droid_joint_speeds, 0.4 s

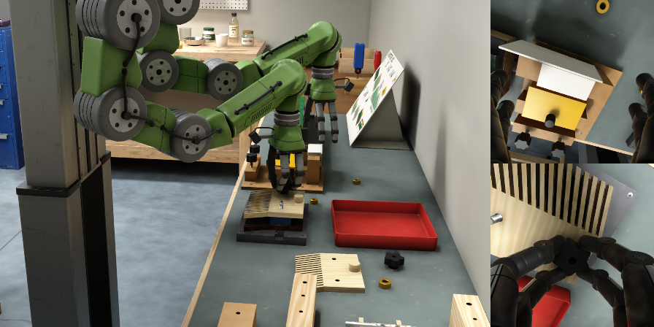R joints -48 -9 61 59 123 144 54, 367 122 89, -1 0 -100, -46 89 0, 11, tips 19 -13 145, 18 14 146, -18 11 146, -18 -13 146. L joints 30 -16 82 48 61 -149 140, 443 407 144, 0 0 -100, 32 -95 0, 126, tips 18 74 147, 18 -74 147, -18 -74 147, -18 74 147. Torso joints 781. Base. Camera 444 -1295 620, -11 94 -32, 99 12 1

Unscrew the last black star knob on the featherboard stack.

[0.00, -0.13, 0.33, -0.31, 0.16, -0.22, -1.92, 1.00, -0.002, -0.007, 0.005, 0.000, 0.012, 0.005, 0.000, 0.012, 0.005, 0.000, -0.011, 0.006, 0.00, 0.00, 0.00, 0.00, 0.00, 0.00, 0.00, 0.00, 0.000, 0.000, 0.000, 0.000, 0.000, 0.000, 0.000, 0.000, 0.000, 0.000, 0.000, 0.000, 0.000, 0.000, 0.000, 0.000]
